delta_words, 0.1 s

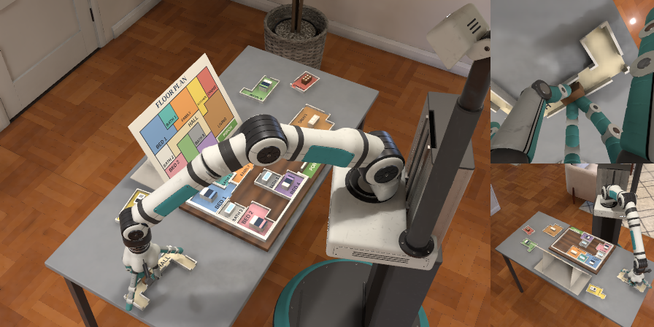R -287 1476 887, 0 100 0, -83 0 56, 12, tips 0 -16 147, 113 -36 129, 8 10 147, -7 10 147, -113 -37 129. Base. Camera 1505, 0 75 67, 100 0 0

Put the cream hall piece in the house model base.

R down 1 tipaway 0 close 12t500512493i492502507m495495495r505495495l507502506 B500500500
